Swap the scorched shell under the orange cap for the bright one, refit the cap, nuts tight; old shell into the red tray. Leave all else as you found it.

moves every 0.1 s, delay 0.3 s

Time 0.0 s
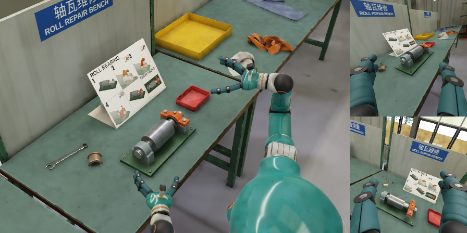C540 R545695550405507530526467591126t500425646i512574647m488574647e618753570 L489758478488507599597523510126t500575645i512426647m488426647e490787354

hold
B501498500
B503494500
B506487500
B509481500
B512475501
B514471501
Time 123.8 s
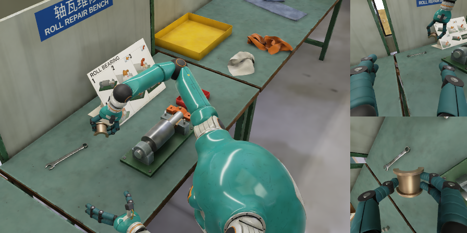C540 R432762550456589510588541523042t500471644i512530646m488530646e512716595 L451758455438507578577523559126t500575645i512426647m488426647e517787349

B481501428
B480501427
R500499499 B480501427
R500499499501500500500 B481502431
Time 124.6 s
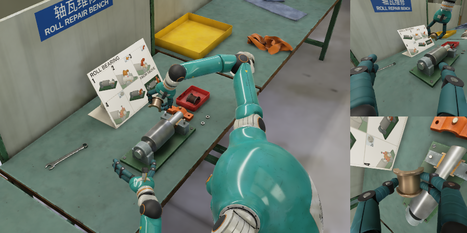C540 R491762594463589527590541487042t500471644i512530646m488530646e582716605 L471758500473507596594523525126t500575645i512426647m488426647e490787377

B497500486
hold
hold
hold
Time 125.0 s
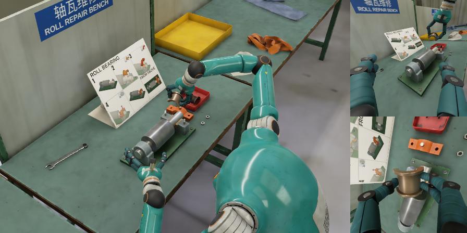C540 R507762601466589530588541478042t500471644i512530646m488530646e598716603 L478758509482507598596523516126t500575645i512426647m488426647e486787384

hold
hold
hold
R499502498496503497500
R499505497491506494500
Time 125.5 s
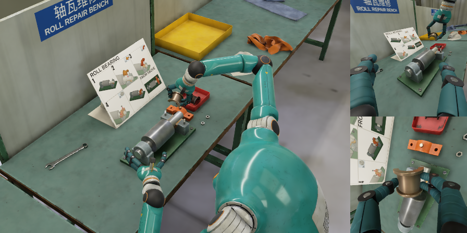C540 R506762601466589530589541478042t500471644i512530646m488530646e597716603 L478758509482507598596523516126t500575645i512426647m488426647e486787384

R498508496487510491500
R497512495484512489500
R497515494484512488500
R497517495486512487500
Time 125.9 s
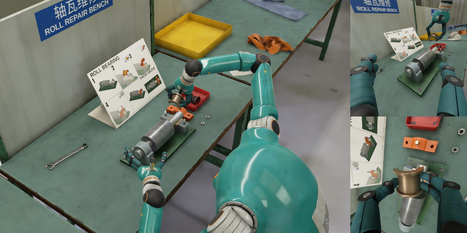C540 R506764600476595522589530466042t500471644i512530646m488530646e593712602 L478758509482507598596523516126t500575645i512426647m488426647e486787384

R498518496488510489500
R498516496492508492500
R499509498496504496500
hold
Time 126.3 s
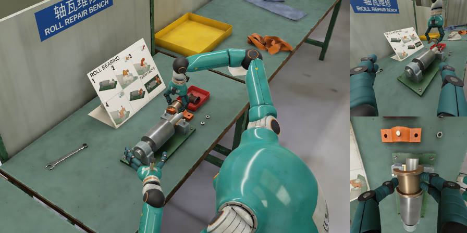C540 R505772597496600504585505447042t500471644i512530646m488530646e582705598 L478758509482507598596523516126t500575645i512426647m488426647e486787384

hold
hold
hold
R500511499
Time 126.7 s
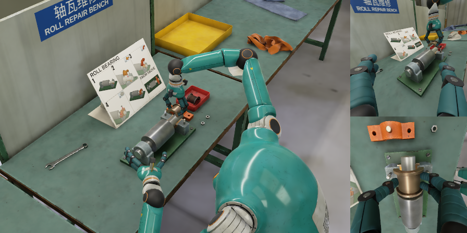C540 R505774596500600500583500444042t500471644i512530646m488530646e579705598 L478758509482507598596523516126t500575645i512426647m488426647e486787384

R499522499
R499522499
R499516500
R500513500
R500511500
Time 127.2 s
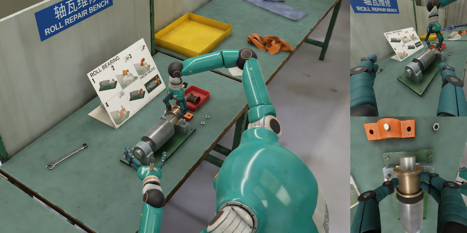C540 R505781596500600500583500444042t500471644i512530646m488530646e578706598 L478758509482507598596523516126t500575645i512426647m488426647e486787384

R500506500
hold
hold
hold
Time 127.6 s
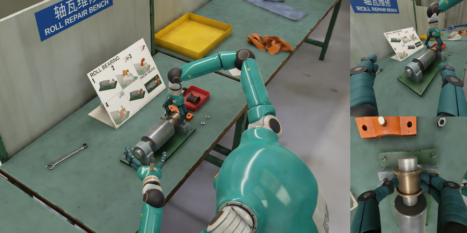C540 R505786596500600500583500444042t500471645i512530646m488530646e576706598 L478758509482507598596523516126t500575645i512426647m488426647e486787384

hold
R500502500500499500500t500516495i500486497m500486497
Rt500501500i500499500m500499500
Rt500499500i500501500m500501500
R500500500t500498500i500503500m500503500
R500491500500501500500t500497500i500504500m500504500
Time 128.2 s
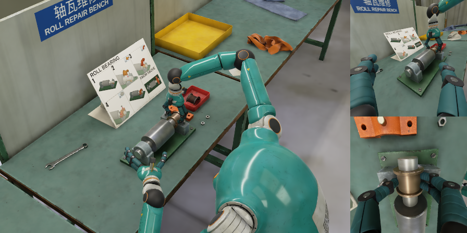C540 R505786596500600500583500445042t500471645i512530646m488530646e576706598 L478758509482507598596523516126t500575645i512426647m488426647e486787384

R501480502t500491500i500508500m500508500
R502474508t500483501i500517501m500516501
R505475518t500477501i500523501m500523501
R508484537t500477500i500526500m500526500e510507505
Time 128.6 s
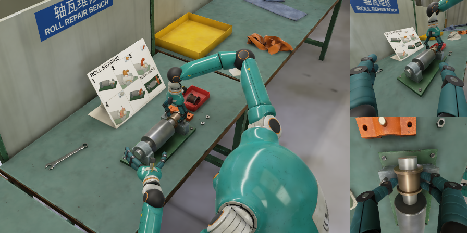C540 R505782596500600500583500444052t500466645i512535646m488535646e577705598 L478758509482507598596523516126t500575645i512426647m488426647e486787384

R512496552t500472499i500522500m500523500
R513513555t500472495i500525495m500525495
R511526548t500477493i500522492m500522492
R507530532t500486494i500516493
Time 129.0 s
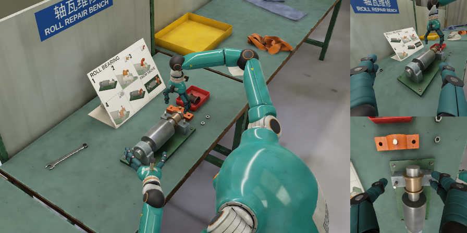C540 R508775611500600499583500444108t500437646i512563647m488563647e581708599 L478758509482507598596523516126t500575645i512426647m488426647e486787384

R504526519t500494497m500508496
R501515508t500497498
R500505502
hold
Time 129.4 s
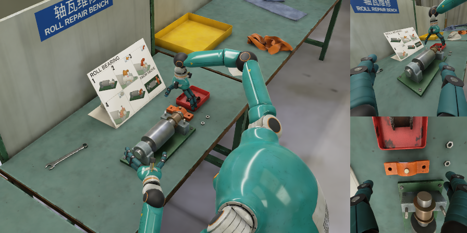C540 R512786626500600499583499444126t500414639i512584640m488584640e579710600 L478758509482507598596523516126t500575645i512426647m488426647e486787384

hold
hold
hold
hold
hold
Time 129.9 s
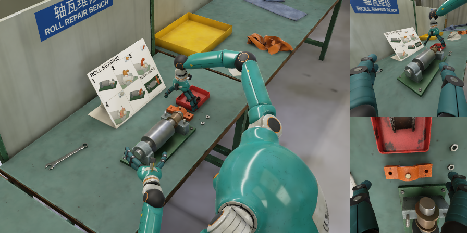C540 R512787627500600500583500444126t500413638i512585640m488585640e579710600 L478758509482507598596523516126t500575645i512426647m488426647e486787384

R499500500
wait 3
R499512500
R498525501
R498530501
R498528501
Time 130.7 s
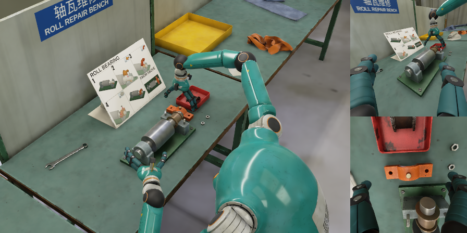C540 R511788627500600500583500444126t500413638i512585640m488585640e578711600 L478758509482507598596523516126t500575645i512426647m488426647e486787384

R499523501
R500518500
R500510500
hold
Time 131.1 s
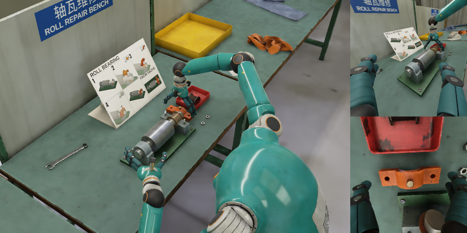C540 R511800627501600500583500444126t500413638i512585640m488585640e573713600 L478758509482507598596523516126t500575645i512426647m488426647e486787384

R500500500
hold
Rt500505503i500496502m500497502
Rt500506504i500495503m500496503
hold
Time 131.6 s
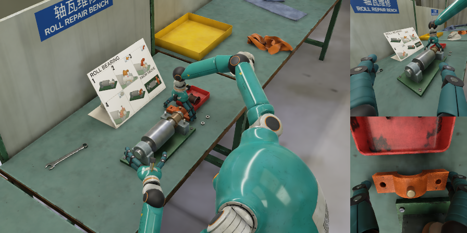C540 R511804627500600500583500444126t500413638i512585640m488585640e572713600 L478758509482507598596523516126t500575645i512426647m488426647e486787384

Rt500504503i500497503m500496503
Rt500503502i500502499m500500499
Rt500504502m500500499
Rt500504502
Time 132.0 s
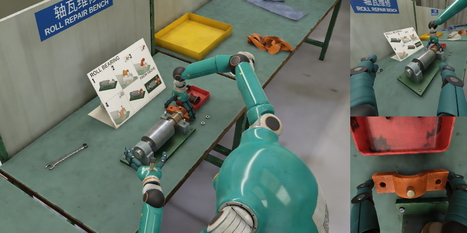C540 R511804627500600500583500444126t500419642i512582642m488582642e572713600 L478758509482507598596523516126t500575645i512426647m488426647e486787384

Rm500502499
Rm500502499
Rt500502501
Rt500503501i500495503m500496502
Rt500518505i500484506m500486506
Rt500532507i500474509m500476509
Rt500534506i500473508m500475508
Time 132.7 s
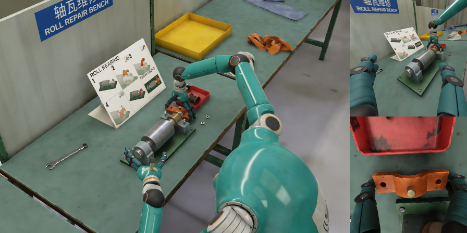C540 R511804627500600500583500444126t500424645i512583641m488584640e572713600 L478758509482507598596523516126t500575645i512426647m488426647e486787384

Rt500533506
Ri500474508
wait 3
R500495500
R500489500
R499479499e509497501
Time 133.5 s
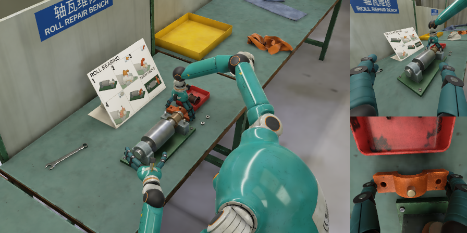C540 R511804627500600500583500444126t500428646i512580642m488580642e572713600 L478758509482507598596523516126t500575645i512426647m488426647e486787384

R499471497e511496501
R499462496
R499459495
R498459493
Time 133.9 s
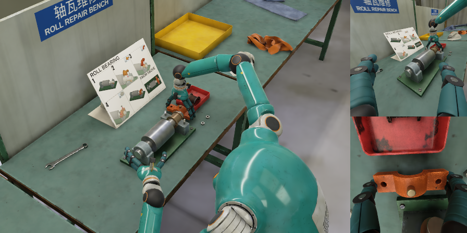C540 R511798627500600500583500444126t500428646i512580642m488581642e576712600 L478758509482507598596523516126t500575645i512426647m488426647e486787384

R498462490
R496469481
R494477471
R493487464
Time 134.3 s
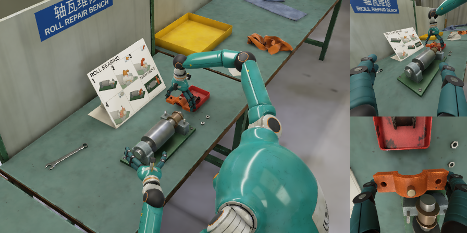C540 R510782624500600500583500444126t500428646i512580642m488580642e580709600 L478758509482507598596523516126t500575645i512426647m488426647e486787384

R492494461
R492498462500499500500e496497498
R493499465
R495500472
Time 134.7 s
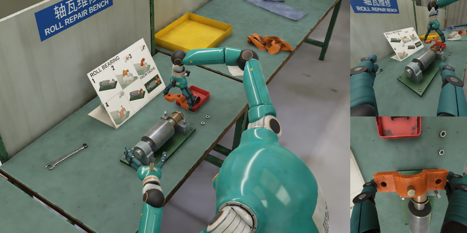C540 R508775612500600500583500444126t500428646i512580642m488581642e580706599 L478758509482507598596523516126t500575645i512426647m488426647e486787384

R496498480
R498498490
hold
hold
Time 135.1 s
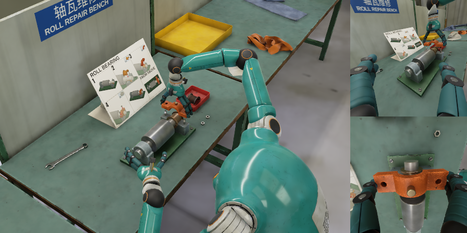C540 R505775598500600501583500445126t500428646i512580642m488581642e578705598 L478758509482507598596523516126t500575645i512426647m488426647e486787384

hold
hold
R499502499
R498508499
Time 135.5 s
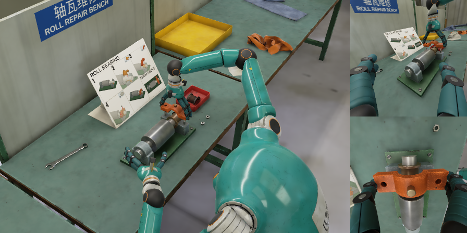C540 R504775597500600500583500445126t500428646i512580642m488580642e578705597 L478758509482507598596523516126t500575645i512426647m488426647e486787384

R498510499
R499508499
R500506499
R500507500
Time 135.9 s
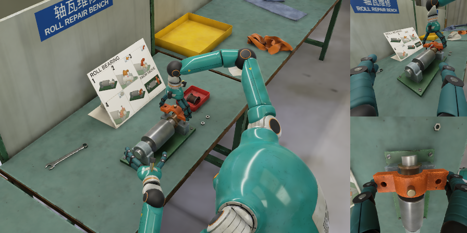C540 R504778596500600500583500445126t500428646i512580642m488580642e577705597 L478758509482507598596523516126t500575645i512426647m488426647e486787384

R499506500
R500504500
R500505500
R499507500
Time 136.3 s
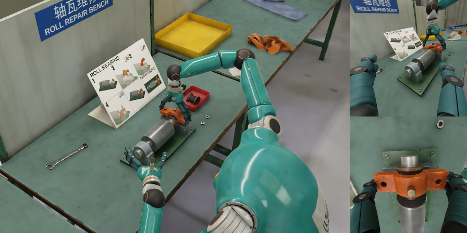C540 R504782596500600500583500445126t500428646i512581642m488581642e576705597 L478758509482507598596523516126t500575645i512426647m488426647e486787384

R499508499
R499507499
hold
R500504500
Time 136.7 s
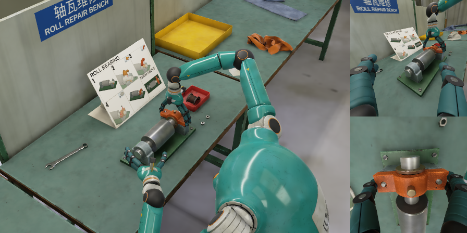C540 R504786596500600500583500445126t500428646i512581642m488581642e575706597 L478758509482507598596523516126t500575645i512426647m488426647e486787384

hold
hold
R500506499t500516504i500486505m500488505
Rt500499500i500500501m500500501
R500506499t500498500i500501499m500501499
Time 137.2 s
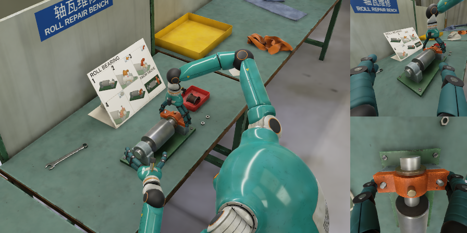C540 R504786596500600500583500445126t500428646i512581642m488581642e575706597 L478758509482507598596523516126t500575645i512426647m488426647e486787384

R500504499t500498499i500502498m500502498
R500492500t500498499i500502498m500502498
R501480501t500490495i500506496m500506496
R501471500t500488493m500506496
R501468500i500502499m500503498
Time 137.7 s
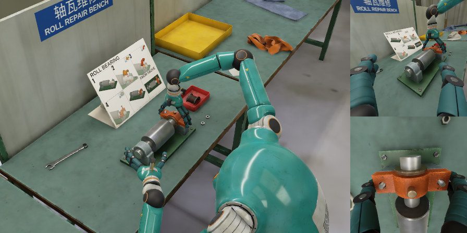C540 R503787596500600500583500445126t500425645i512584640m488584640e575706597 L478758509482507598596523516126t500575645i512426647m488426647e486787384

R500472500i500498502m500499501
R500480500m500496503e502499500
R500490500
Rm500498502
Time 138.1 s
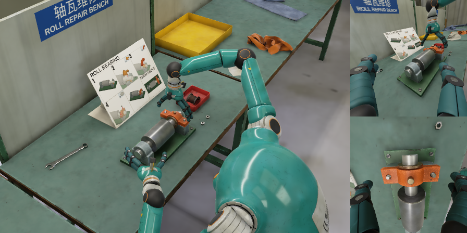C540 R504774596500600500583500445126t500414639i512589637m488589636e578703597 L478758509482507598596523516126t500575645i512426647m488426647e486787384

hold
hold
Ri500499500
Rt500502501i500498501m500498501
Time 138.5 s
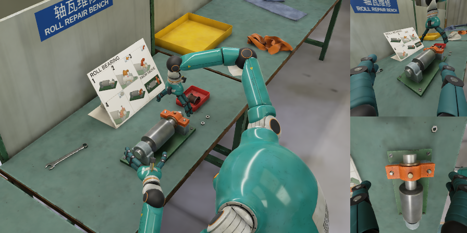C540 R504771596500600500583500445126t500413638i512586639m488586639e578704597 L478758509482507598596523516126t500575645i512426647m488426647e486787384

Rt500506504i500494504m500494504
Rt500509506i500491506m500490506
Rt500510506i500490506m500490506
Rt500507504
Rm500496502
Ri500498501
hold
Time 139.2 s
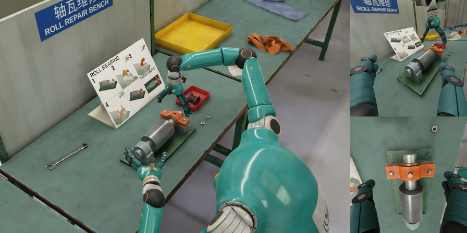C540 R504771596500600500583500445126t500422644i512577645m488577645e578704597 L478758509482507598596523516126t500575645i512426647m488426647e486787384

R502500501500498500500t500504500i500495500m500495500
R513501507500487500500t500512500i500487500m500487500
R526502515500474500500t500512500i500488500m500488500
R538504522500462500500t500511500i500488500m500489500
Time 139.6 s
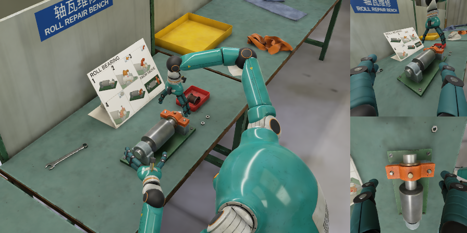C540 R504771596500600500584500445126t500425645i512574646m488574646e578704597 L478758509482507598596523516126t500575645i512426647m488426647e486787384

R545505526500453499500t500507500i500488500m500488500
R549506528500449499500t500506500i500488500m500488500
R550507528500448499500t500505500i500488500m500488500e545543508
R549515528500449499500t500506499i500488496m500488496e542543503
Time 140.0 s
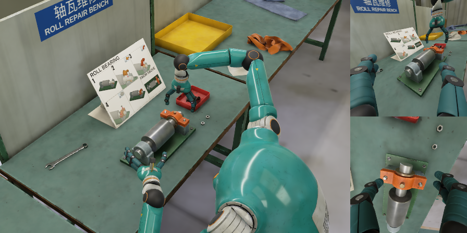C540 R516772603500600500599500486103t500439646i512559647m488559647e594714603 L478758509482507598596523516126t500575645i512426647m488426647e486787384

R546525526500452499500t500507500i500488492m500488492e539539498
R535537520501463499500t500509500i500487486m500487486e532529495
R524546513501475499500t500509498i500488487m500488487e522521495
R514542508500485499500t500510494i500489492m500489492
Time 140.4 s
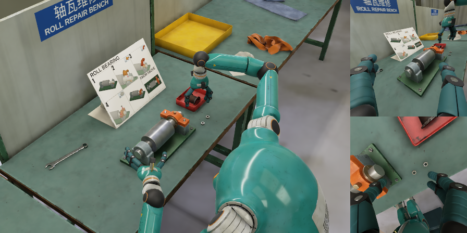C540 R537777615499600500582501558080t500446645i512543645m488544645e612732604 L478758509482507598596523516126t500575645i512426647m488426647e486787384

R508531505500491500500t500509491i500490497m500490497
R503515502t500511487i500494499m500494499
R501505500500499500500t500511489i500495499m500494499
Rt500509493i500496500m500496500
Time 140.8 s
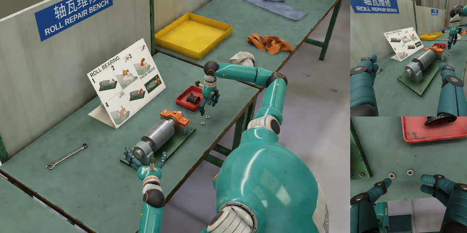C540 R547794621500600500557500582053t500458642i512528631m488528631e619739603 L478758509482507598596523516126t500575645i512426647m488426647e485787384

Rt500507497
Rt500506500
Rt500506500m500499500
Ri500499499m500499499
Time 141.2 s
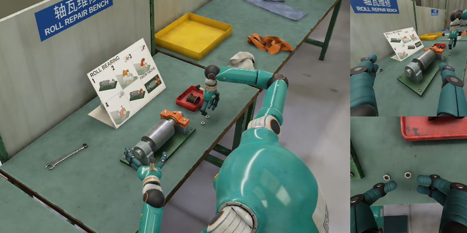C540 R547797621500600500555500583034t500471629i512522631m488522631e619740603 L478758509482507598596523516126t500575645i512426647m488426647e486787384

Rt500506498i500497498m500497498
R500502500500501500500t500500499i500499500m500499500
R499514500500508500500t500502499i500497499m500497499
R498526500500515500500t500500501i500501501m500501501
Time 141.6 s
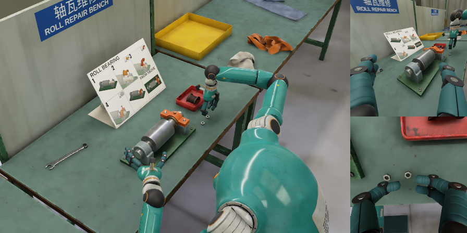C540 R547797621500600500556500583026t500477629i512520630m488520630e619739603 L478758509482507598596523516126t500575645i512426647m488426647e486787384

R498526500500513500500t500500501
R499518500500506500500i500502501
R500509500
hold
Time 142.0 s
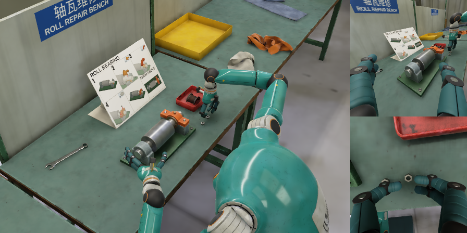C540 R547804621501600500567500575023t500479629i512519630m488519630e618740603 L478758509482507598596523516126t500575645i512426647m488426647e486787384

hold
hold
Rt500506500i500495500m500495500
hold
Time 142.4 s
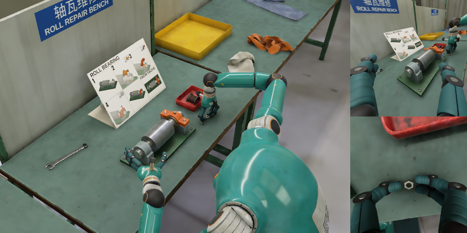C540 R546808621500600500569500573025t500478629i512520631m488520630e618740603 L478758509482507598596523516126t500575645i512426647m488426647e486787384

Ri500495500m500495500
Rt500503500i500495500m500495500
Rt500502500i500495500m500495500
Rt500503500i500495500m500495500
Rt500498500i500495500m500499500
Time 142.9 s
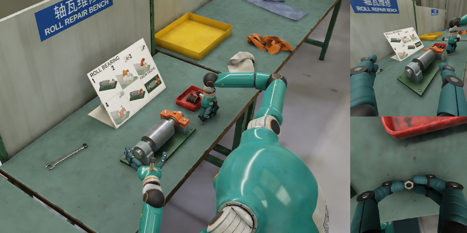C540 R546808621500600500569500573014t500484629i512515631m488515631e618740603 L478758509482507598596523516126t500575645i512426647m488426647e486787384

Rt500500499i500499499m500499499
Rt500502498i500499498m500498498
Rt500505497i500499498
Rt500503498i500499499
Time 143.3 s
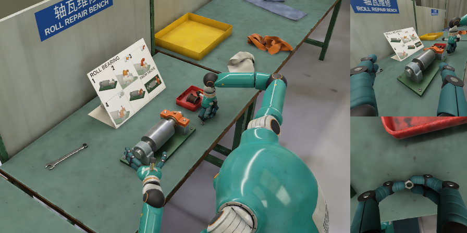C540 R547807621500600500569500573010t500484630i512511631m488512631e618740603 L478758509482507598596523516126t500575645i512426647m488426647e486787384

Rt500503499i500498499m500498499
Rm500497499
Ri500497499
Rt500503499
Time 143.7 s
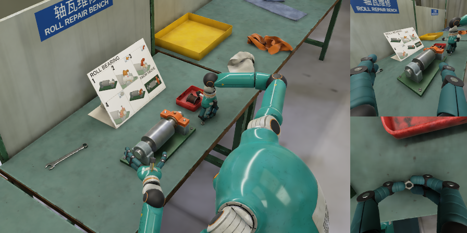C540 R547808621500600500569500573009t500485628i512511630m488511630e618740603 L478758509482507598596523516126t500575645i512426647m488426647e486787384

R500497500
R500491500t500504499m500496499
R498483497500499500500i500497499
R495473494500497500500m500496498
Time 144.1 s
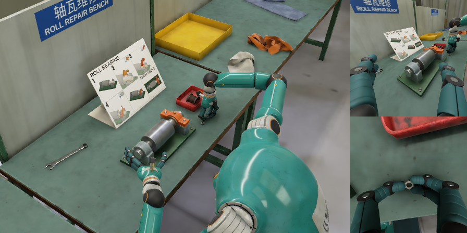C540 R547807621500600500569500573008t500486628i512511630m488511630e618740603 L478758509482507598596523516126t500575645i512426647m488426647e486787384

R491462490500494500500i500496498
R488454487500491500500
R483452482500488500500
R477455476500485500500t500505498i500495498m500495497
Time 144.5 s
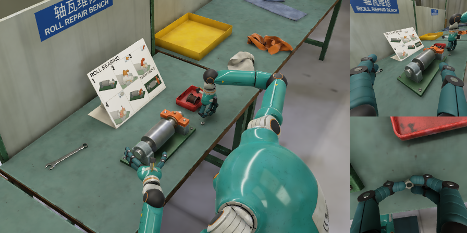C540 R545798619500600500566500575008t500486629i512511631m488511631e617738603 L478758509482507598596523516126t500575645i512426647m488426647e486787384

R471465470500481500500
R465479464500476500500
R463491462500474499500
R463496461500474500500
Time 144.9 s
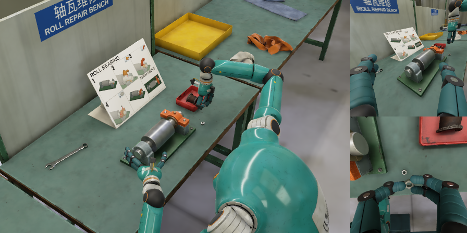C540 R537779610500600500550500587008t500486629i512511631m488511631e609730605 L478758509482507598596523516126t500575645i512426647m488426647e486787384

R469499467499478500500
R477500475499484500500
R485500485499490501500
hold
